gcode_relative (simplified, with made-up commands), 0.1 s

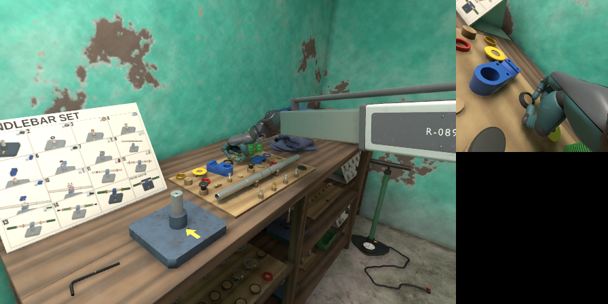R 911 -63 22, 17 13 -98, 79 57 22, 1, tips 18 33 104, 18 62 105, 7 36 86, -8 31 78, -18 32 70. Base. Camera 102 491 433, 78 -51 -36, -54 -84 2

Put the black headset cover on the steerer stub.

G91 G1 X0.1 Y-0.4 Z-4.8 A0.0 B0.0 C0.0 S1.3
